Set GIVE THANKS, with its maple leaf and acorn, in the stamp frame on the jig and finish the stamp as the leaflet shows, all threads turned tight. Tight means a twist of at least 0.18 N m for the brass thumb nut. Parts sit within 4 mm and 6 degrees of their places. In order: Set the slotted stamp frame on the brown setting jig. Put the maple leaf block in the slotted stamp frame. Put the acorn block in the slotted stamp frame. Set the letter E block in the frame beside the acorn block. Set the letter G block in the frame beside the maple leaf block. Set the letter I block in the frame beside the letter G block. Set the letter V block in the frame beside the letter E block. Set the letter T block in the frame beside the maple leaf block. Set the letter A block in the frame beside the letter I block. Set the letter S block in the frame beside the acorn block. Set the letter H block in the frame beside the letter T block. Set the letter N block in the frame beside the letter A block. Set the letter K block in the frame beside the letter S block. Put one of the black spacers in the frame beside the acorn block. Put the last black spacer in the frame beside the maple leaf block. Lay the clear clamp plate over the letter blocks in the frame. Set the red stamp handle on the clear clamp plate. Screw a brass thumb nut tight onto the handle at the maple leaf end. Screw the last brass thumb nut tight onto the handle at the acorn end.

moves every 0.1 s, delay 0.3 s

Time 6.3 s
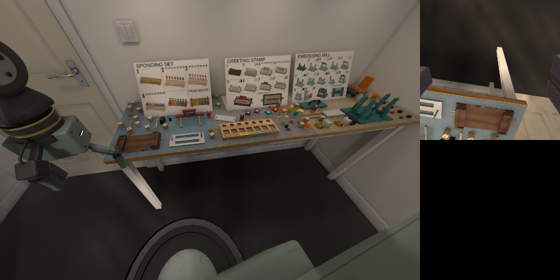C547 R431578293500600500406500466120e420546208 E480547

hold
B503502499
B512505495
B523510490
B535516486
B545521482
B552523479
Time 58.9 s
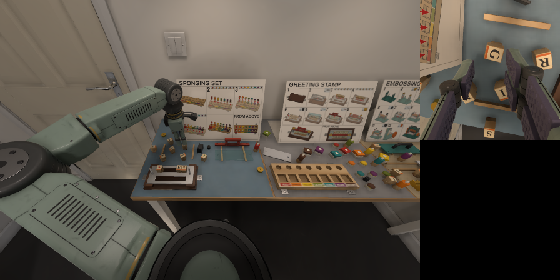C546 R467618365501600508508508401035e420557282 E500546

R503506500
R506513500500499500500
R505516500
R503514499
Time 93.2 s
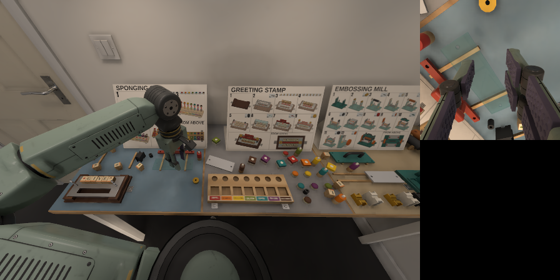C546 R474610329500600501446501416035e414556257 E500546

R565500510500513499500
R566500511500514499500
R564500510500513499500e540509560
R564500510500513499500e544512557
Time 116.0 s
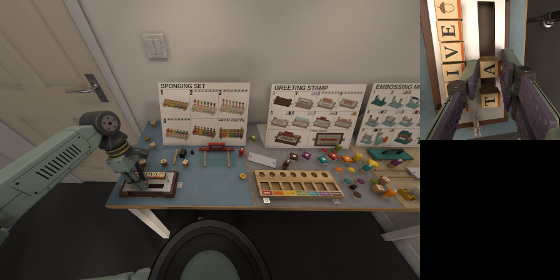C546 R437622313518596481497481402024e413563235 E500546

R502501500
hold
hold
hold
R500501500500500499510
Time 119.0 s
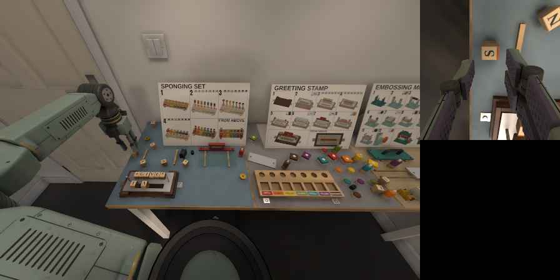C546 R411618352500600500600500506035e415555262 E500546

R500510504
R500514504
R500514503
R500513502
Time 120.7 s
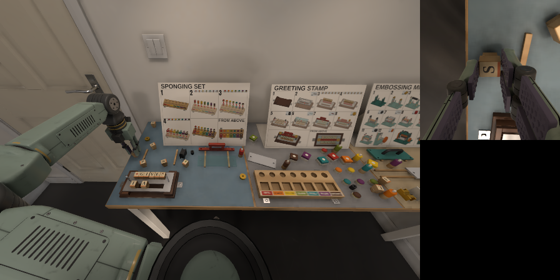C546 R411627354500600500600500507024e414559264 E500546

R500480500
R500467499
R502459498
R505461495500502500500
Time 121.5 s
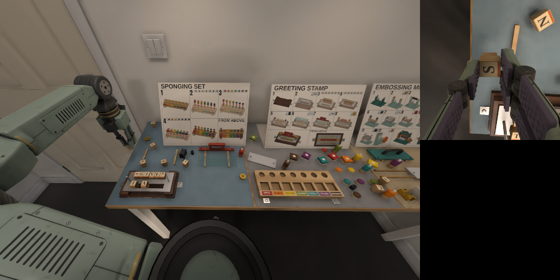C546 R412611353500600500600500506023e416551262 E500546

R534497465500541500500
R539500459500545499500
R542500457499547499500
R542500458498547499500
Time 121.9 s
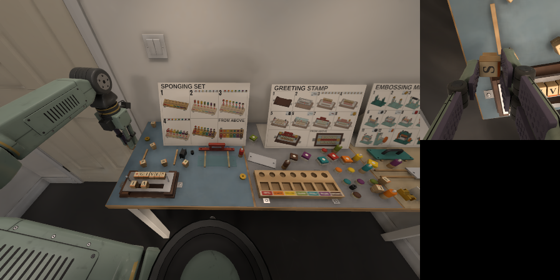C546 R420605345500600500596501474023e416549255 E500546

R542501458498547499500
R536502462499543499500
R530504469499537499500
R523509476499529499500
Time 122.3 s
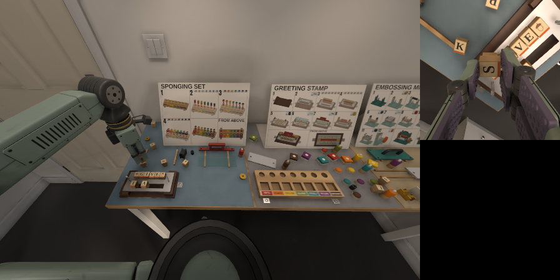C546 R437604328499600501558501419023e415552240 E500546

R516515484499518499500
R510520491499509499500
R505525496
R502521499500501500500
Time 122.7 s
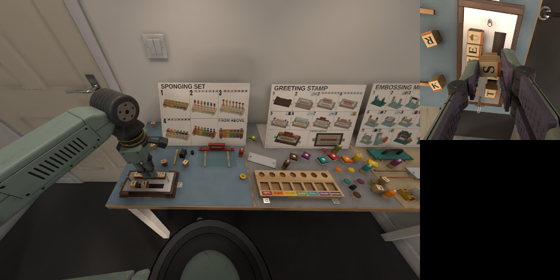C546 R450606314499600500508500400023e414558232 E500546

R501511499
hold
R500500500
hold
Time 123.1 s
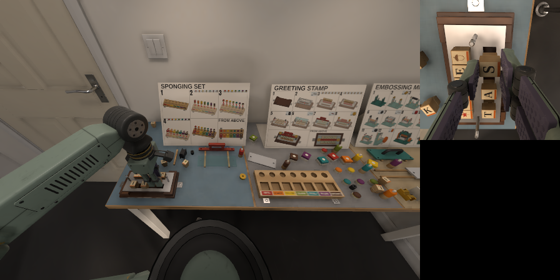C546 R453615312500600499500499400023e413564231 E500546

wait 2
R499500501
R498501501500501500500
R499503500
R500504500
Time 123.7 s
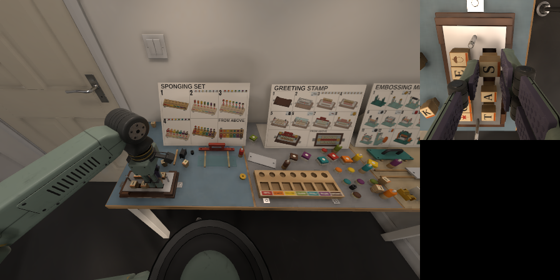C546 R453616312500600500500500400023e413564231 E500546

R500504500
R500504500
R500505500
R500505500
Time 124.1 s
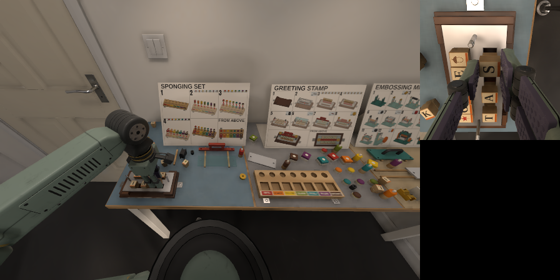C546 R452617312500600500499500400023e413565231 E500546

R500505500
R500505500
R500505500
R500504500
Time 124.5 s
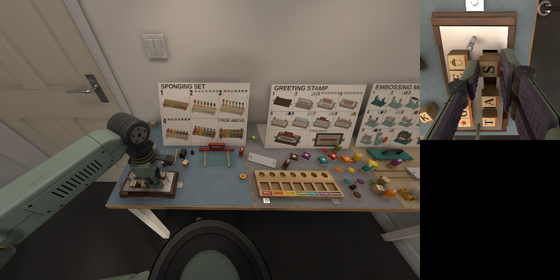C546 R452619312500600500499500400023e413566231 E500546

R501504500
R501504500
R501504500
R500503500
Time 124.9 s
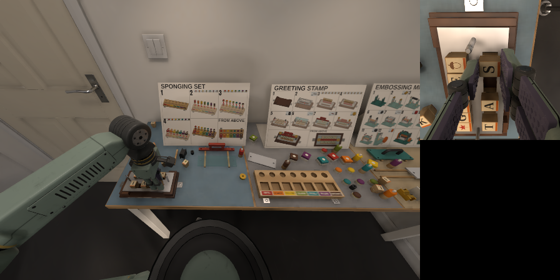C546 R452621312500600500499500400023e412567231 E500546

R500502500
hold
hold
R500501500500500500510
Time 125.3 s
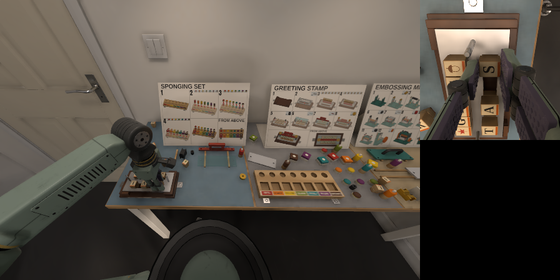C546 R453623312500600500499500400023e412567231 E500546

R500501500500500500504
R501492500
R500478500
R499470504500497500503
R496473510500492500500
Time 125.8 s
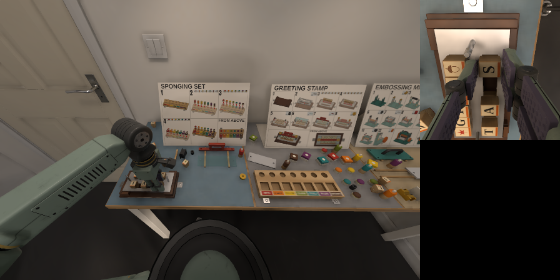C546 R453623312500600500499500400028e412567231 E500546

R493481520500482499500
R489490530501469499500
R486497541501458499500
R483499548501452499500
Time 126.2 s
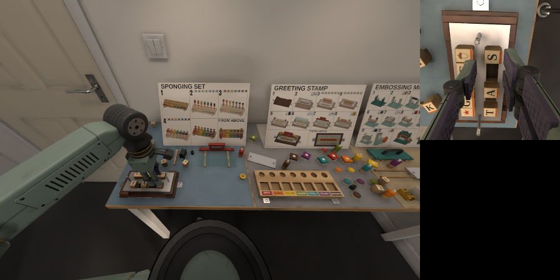C546 R452613314500600500504500400030e413562233 E500546

R481500552501448499500
R481500553501447499500
R481500554501446499500
R481500553501447499500e505503542
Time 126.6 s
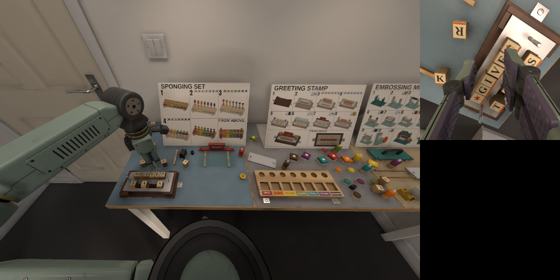C546 R446610330502600501557500418030e414555245 E500546

R481500553501447499500e506508542
R481501554501446498500
R481501555501446498500
R481501553501447498500
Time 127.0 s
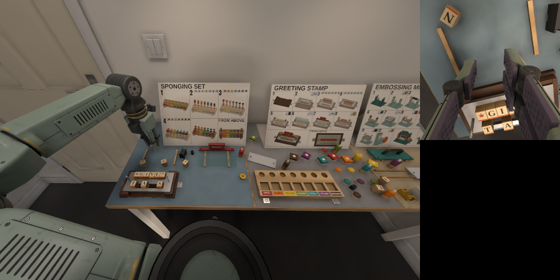C546 R438610352502600502598498482030e416551263 E500546

R481500553501447498500
R481500554501446498500
R482501552501448498500
R482501550500450497500
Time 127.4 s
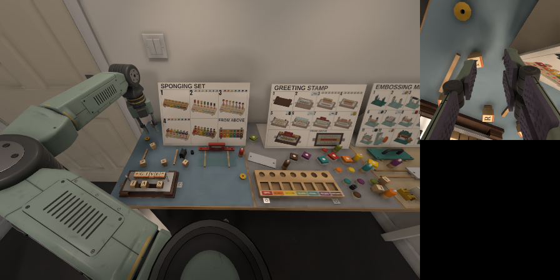C546 R430610375504600504582495557030e422552282 E500546

R485504542500457498500
R489507531501467499500
R494514520501480500500
R496521513501491500500
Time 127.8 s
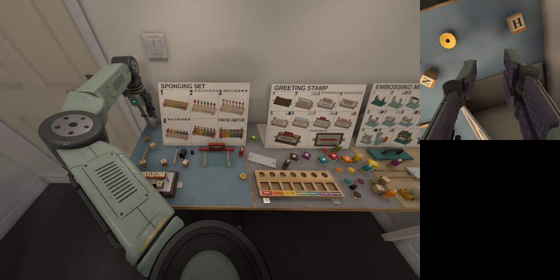C546 R422610397504600506520493598030e434556304 E500546

R498522507
R498512503500500501500
hold
hold
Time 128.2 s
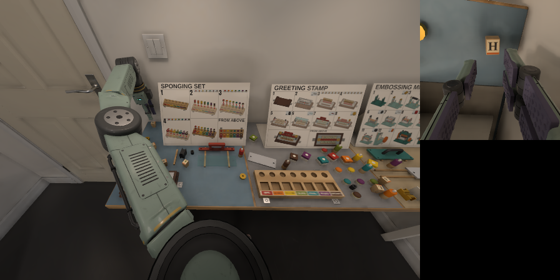C546 R419615407504600508487493599030e444563316 E500546

R500500500
R499503500500500502500
R498509500499500507500
R498513500499500508500
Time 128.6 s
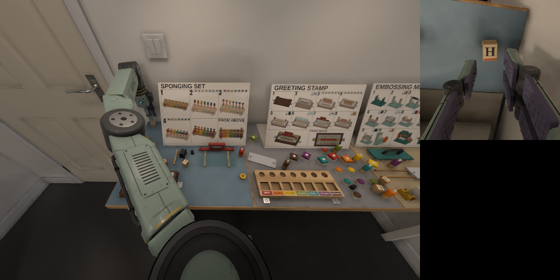C546 R419618408503600508487493599030e445564317 E500546

R498514501
R497514500
R499514501
R500510501
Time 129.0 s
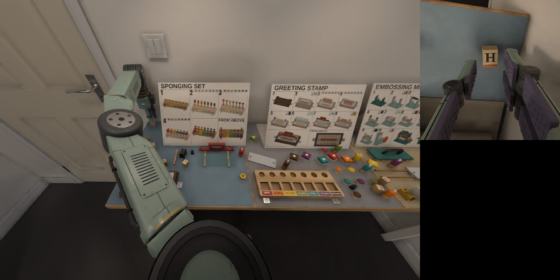C546 R419621408496600507488493599030e444564316 E500546

hold
R500501500
hold
hold
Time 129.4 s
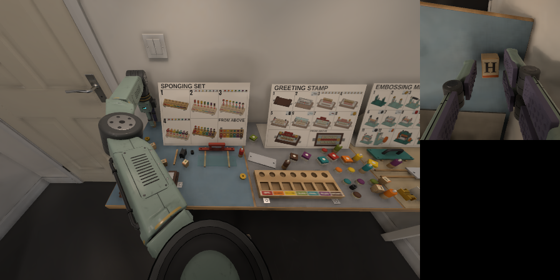C546 R418626408495600507488492599030e443566316 E500546

R500500500500500500485
hold
hold
hold
hold
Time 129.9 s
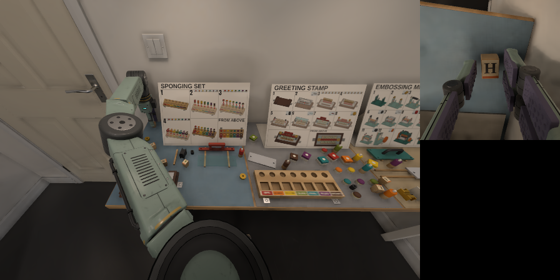C546 R418627408495600507488492599030e443566316 E500546

hold
R501493499500500500495
R501479498
R502464496
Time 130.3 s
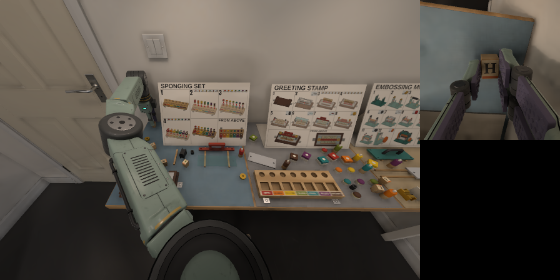C546 R418627408495600507488492599019e443566316 E500546

R503454492
R504458485499504500500
R504470478499510500500
R505484467499518500500
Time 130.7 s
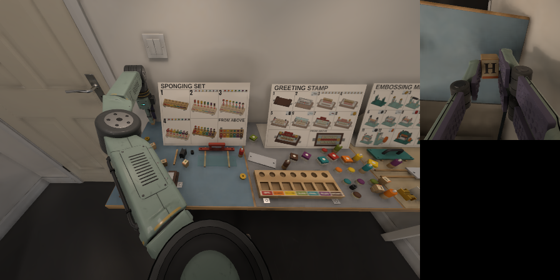C546 R418619407495600507487492599019e443562315 E500546

R506492452498526499500
R507497441498531499500e462487440
R508500436497533498500e464499439
R508501435498534498500e468505439
